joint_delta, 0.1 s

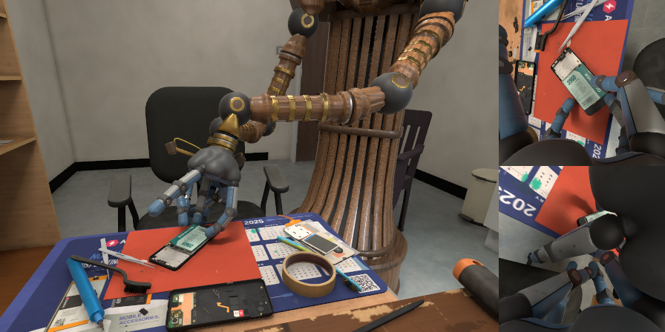R joints 51 19 -62 93 24 -55 71, 810 -191 657, 68 26 -68, 46 -88 12, 0, tips 0 27 161, 31 6 190, -1 36 190, -32 4 190. L joints -7 52 -56 54 17 -69 148, 881 -142 690, 52 -2 -85, 5 -100 6, 52, tips 0 36 179, 145 0 158, 0 -36 179, -146 0 158. Torso joints 245. Camera 1276 241 1006, -81 -50 -31, -53 85 1

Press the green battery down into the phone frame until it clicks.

R496503500496498495505500t500501499i489499497m500497500r501500500 L499501500498499500501488t500495500i500500500m500505500r500500500
